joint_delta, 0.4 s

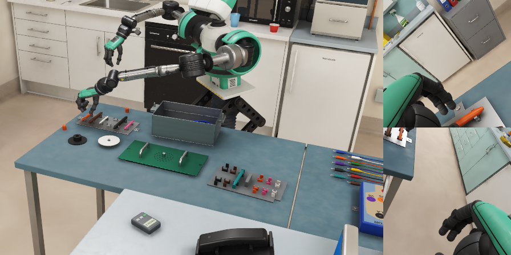R joints 45 97 -38 125 83 -52 20, 449 -330 972, -1 0 -100, 97 26 0, 25, tips 15 27 125, 24 67 126, 6 66 125, -10 40 66, -21 39 60. L joints 100 19 -111 57 120 -29 -22, 694 24 898, 12 -13 -98, -68 71 -17, 19, tips 15 -30 125, 24 -64 126, 6 -64 126, -10 -40 66, -21 -39 59. Torso joints 236. Base. Camera 1170 1825 1750, -43 -78 -45, -89 46 6

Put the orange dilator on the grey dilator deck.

R500501500500500500500501t500500500i500501500m500500500r500500500l500500500 L475492499488486518500501t500501500i500499500m500499500r500501500l500500500 B500500500
